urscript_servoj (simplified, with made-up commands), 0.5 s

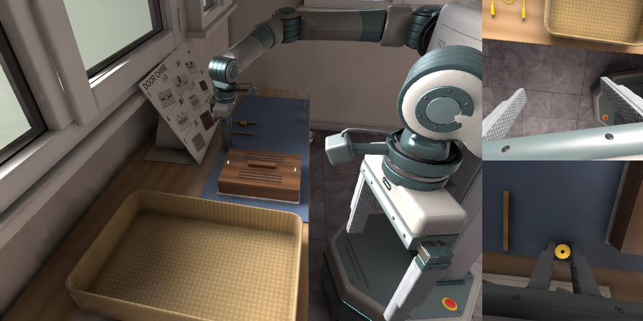R joints 89 23 -99 77 -89 80 -112, 701 -132 775, 0 0 -100, 24 97 0, 25. L joints 105 74 -88 108 99 -104 35, 503 486 975, 0 0 -100, 0 -100 0, 128. Torso joints 593. Base. Camera 704 732 1351, -5 -80 -60, -100 6 0
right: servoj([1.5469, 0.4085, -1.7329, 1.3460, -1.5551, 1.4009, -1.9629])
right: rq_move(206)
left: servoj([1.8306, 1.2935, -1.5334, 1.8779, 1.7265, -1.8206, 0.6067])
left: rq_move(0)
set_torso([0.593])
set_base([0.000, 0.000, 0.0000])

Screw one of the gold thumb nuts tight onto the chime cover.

right: servoj([1.6059, 0.4025, -1.7018, 1.3607, -1.5126, 1.4586, -1.9793])
right: rq_move(254)
